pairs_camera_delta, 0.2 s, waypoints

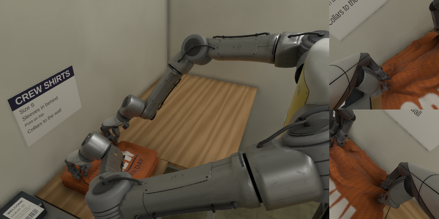R -241 148 1134, 0 82 57, -98 -11 15, 7, tips 16 36 136, 24 59 136, 3 59 136, -11 53 129. L -323 252 982, -1 82 57, 91 24 -33, 0, tips 17 -43 134, 26 -60 137, 4 -57 136, -11 -55 132. Base. Camera 854, 0 -83 -56

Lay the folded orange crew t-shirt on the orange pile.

R: position x=+0 y=+1 z=+1 rotation rx=+0.1 ry=+0.1 rz=-0.2 grip=+43 thumb thumb_x=-3 thumb_y=-23 thumb_z=-2 index index_x=+0 index_y=+28 index_z=+0 middle middle_x=+2 middle_y=+26 middle_z=-1 ring ring_x=-1 ring_y=+35 ring_z=+3 | L: position x=+0 y=+2 z=+1 rotation rx=+0.2 ry=-0.5 rz=+0.7 grip=+51 thumb thumb_x=-6 thumb_y=+31 thumb_z=+0 index index_x=-1 index_y=-27 index_z=-1 middle middle_x=+2 middle_y=-28 middle_z=+0 ring ring_x=+0 ring_y=-31 ring_z=+0 | base forward=+0 left=+0 turn_left=+0.0
